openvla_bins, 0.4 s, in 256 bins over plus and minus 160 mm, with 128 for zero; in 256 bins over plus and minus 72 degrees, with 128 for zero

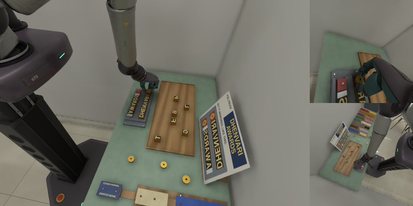R -34 -69 826, -2 68 74, 73 -49 47, 18, tips 12 29 124, 24 60 125, 7 63 125, -10 40 62, -21 40 56. Base. Camera 610, 1 -68 -73

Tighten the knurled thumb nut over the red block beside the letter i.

128 128 128 127 160 161 4 130 133 125 128 127 127 128 127 128 128 128 125 127 128 126 128 128 128
